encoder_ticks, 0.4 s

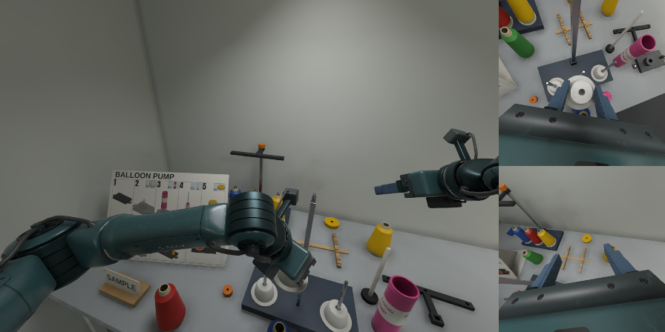R joints 15 74 10 123 -117 74 30, 485 -401 317, 79 0 -61, -1 -100 0, 80. L joints 80 10 -77 112 -119 81 46, 386 -120 216, 32 -44 -84, -81 -59 -1, 45. Torso joints 396. Base. Head -5 24. Camera 121 -8 558, 91 -8 -41, -9 -100 0
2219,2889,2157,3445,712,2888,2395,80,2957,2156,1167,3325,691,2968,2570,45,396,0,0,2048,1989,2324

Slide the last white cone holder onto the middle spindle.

2220,2890,2156,3445,712,2888,2395,80,2959,2081,1158,3191,689,2935,2521,35,396,0,0,2048,1989,2324
